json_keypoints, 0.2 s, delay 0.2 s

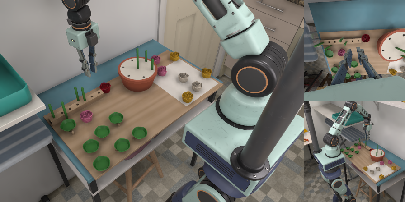R 563 171 962, -1 -1 -100, 23 -97 1, 20. Base. Camera -146 531 1586, 50 -49 -72, -67 -74 3
{"arm": {"points": [564.7, 172.2, 1082.4, 558.6, 190.7, 962.3, 567.8, 151.3, 962.6]}, "base": [0.0, 0.0, 0.000]}

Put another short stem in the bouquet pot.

{"arm": {"points": [575.2, 217.1, 1048.6, 567.0, 234.5, 928.5, 582.0, 197.0, 928.8]}}
